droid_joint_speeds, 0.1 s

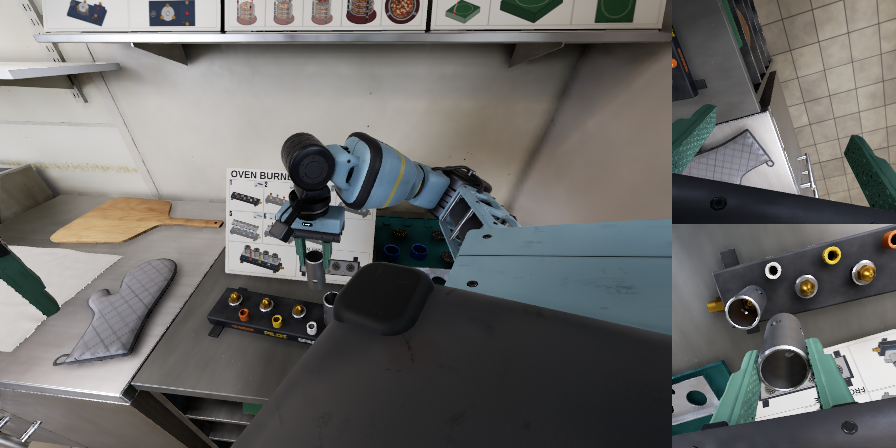R joints 80 70 -47 128 93 -109 122, 357 -337 190, -1 0 -100, 92 39 -1, 38. L joints 143 16 -99 90 -57 91 -108, 432 31 340, 0 0 -100, 0 100 0, 110. Torso joints 472. Base. Head -55 36. Camera 120 -72 537, 46 -66 -59, -82 -57 0

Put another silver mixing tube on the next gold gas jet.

[-0.16, -0.45, -0.30, -0.16, -0.46, 0.15, 0.17, 1.00, -0.04, -0.01, -0.02, -0.02, -0.01, -0.01, -0.02, 0.00, 0.007, 0.000, 0.000, 0.00, 0.00, 0.00]
